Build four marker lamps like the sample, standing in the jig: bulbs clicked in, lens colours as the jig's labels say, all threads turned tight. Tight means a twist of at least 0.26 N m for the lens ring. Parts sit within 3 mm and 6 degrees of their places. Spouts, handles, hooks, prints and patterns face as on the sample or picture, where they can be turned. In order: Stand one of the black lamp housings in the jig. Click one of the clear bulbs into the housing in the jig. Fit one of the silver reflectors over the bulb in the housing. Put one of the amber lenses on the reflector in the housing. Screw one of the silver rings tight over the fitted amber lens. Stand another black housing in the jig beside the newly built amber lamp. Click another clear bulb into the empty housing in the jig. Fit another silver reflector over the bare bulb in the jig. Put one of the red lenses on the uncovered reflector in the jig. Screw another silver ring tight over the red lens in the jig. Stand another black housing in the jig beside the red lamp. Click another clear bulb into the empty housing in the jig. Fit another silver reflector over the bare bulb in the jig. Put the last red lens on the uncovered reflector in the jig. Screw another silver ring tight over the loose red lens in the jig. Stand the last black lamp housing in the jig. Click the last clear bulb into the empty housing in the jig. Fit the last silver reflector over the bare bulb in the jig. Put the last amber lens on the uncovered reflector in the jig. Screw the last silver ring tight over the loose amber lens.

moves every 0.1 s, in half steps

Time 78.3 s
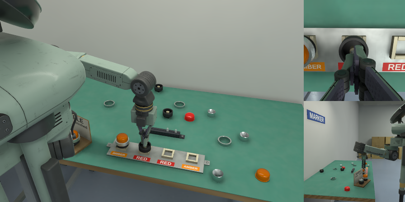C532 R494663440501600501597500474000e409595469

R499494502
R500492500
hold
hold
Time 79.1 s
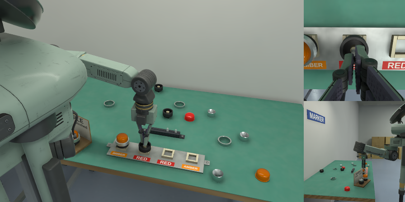C532 R494662440500600500597500474005e409594469

R500492500500500500540
R500476500500500500539
R505462498e503490499
R533464483
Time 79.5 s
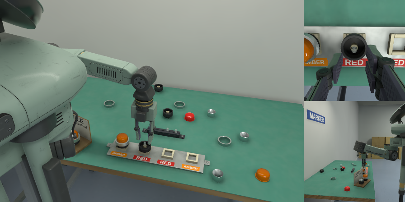C532 R494657440500600500597500474040e408592468

R566476467
R590494455
R602504449
R602510449
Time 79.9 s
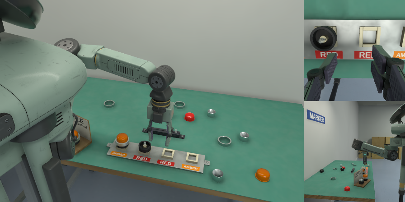C532 R511655432499600500597501474052e429589471

R604512448
R604514448e620510488
R606514449
R606512449
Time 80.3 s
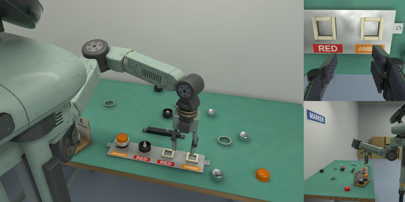C532 R532657422499600500597501474052e455589468

R604512448
R601516451
R596522453
R573528466
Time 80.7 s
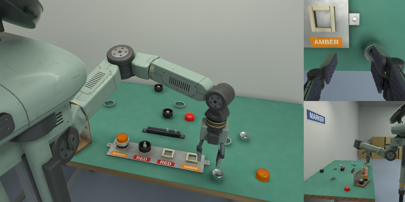C532 R552660411499600500597501474052e477592459

R546530478
R524522490
hold
hold
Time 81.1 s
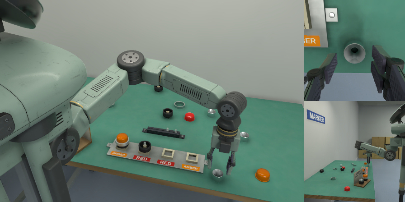C532 R559665408499600500597501474052e483595456

hold
R500514500
R500528500
R498532499
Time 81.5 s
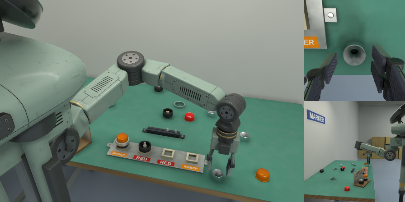C532 R559667408500600500597500474052e483596456

R500524500
R500514500
hold
hold
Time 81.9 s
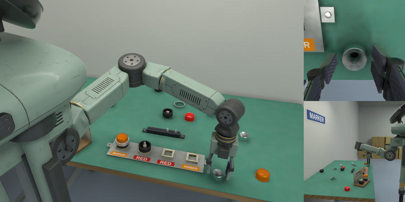C532 R559671408500600500597500474052e484597456

hold
R500498500500500500476
hold
hold
hold
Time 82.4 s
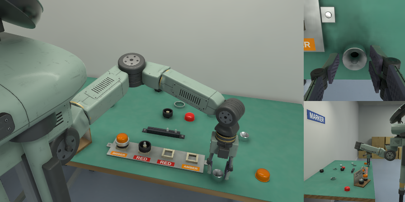C532 R559670408500600500597500474042e483597456

hold
hold
hold
hold
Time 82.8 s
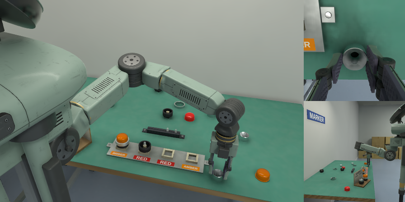C532 R559670408500600500597500474036e483597456

R500490500
R500468500
R485452509500500500490
R458446522
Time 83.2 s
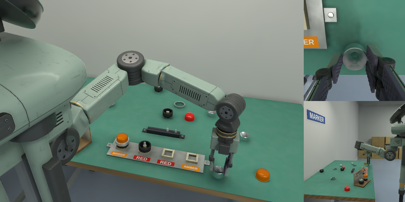C532 R558665409500600500597500474036e482594457

R428454537e425476538
R408468548
R397482554
R394488555
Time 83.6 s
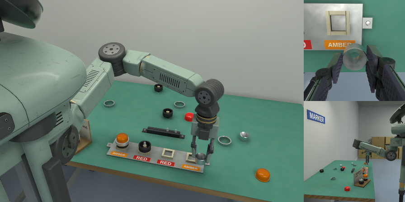C532 R541658417501600500597499474036e464590465

R394488555
R395488554
R394490555e377500518
R394490555e374508512
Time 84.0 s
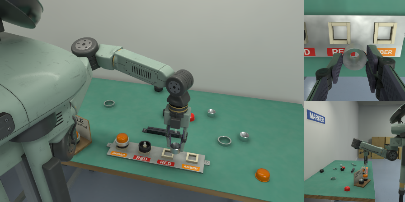C532 R520655429501600500597499474036e439588470

R394492555
R398494553
R412502545
R436514534
